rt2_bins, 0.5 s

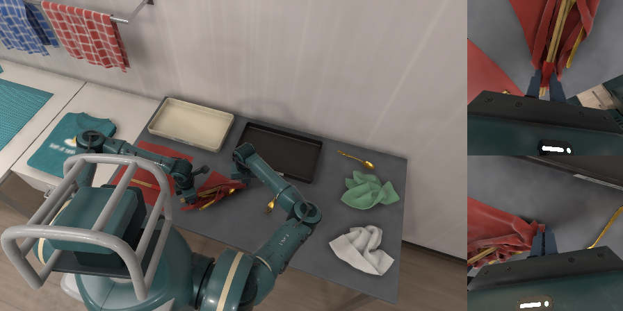R 504 -104 34, 0 -1 -100, 42 -91 1, 3. L 372 77 35, 0 0 -100, -75 -66 0, 17. Base. Camera -62 -287 1122, 52 21 -83, 34 -94 -3

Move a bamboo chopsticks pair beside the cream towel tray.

0 129 126 128 128 128 128 244 125 132 128 128 128 128 236 128 128 128
